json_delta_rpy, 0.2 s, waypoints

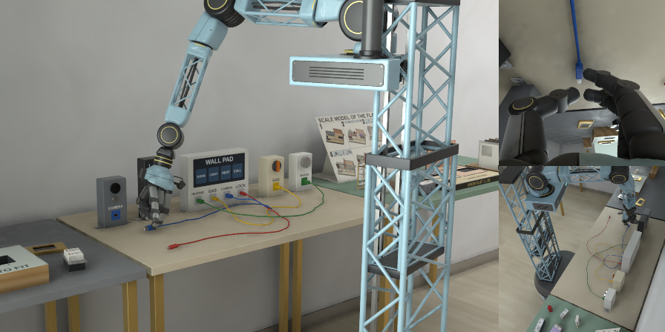R 653 329 41, 5 38 -93, -94 32 8, 5, tips 0 -16 158, 30 11 178, 0 13 160, -30 124 157. Base. Camera -912 1798 638, 60 -77 -20, -79 -62 1

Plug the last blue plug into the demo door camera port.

{"arm": {"position": {"x": 5.5, "y": -2.0, "z": 3.8}, "thumb": {"thumb_x": 0.0, "thumb_y": 0.4, "thumb_z": 0.2}, "index": {"index_x": 0.0, "index_y": 0.2, "index_z": 0.6}, "middle": {"middle_x": 0.0, "middle_y": 0.2, "middle_z": 0.2}, "ring": {"ring_x": 0.0, "ring_y": 0.1, "ring_z": -0.1}}}
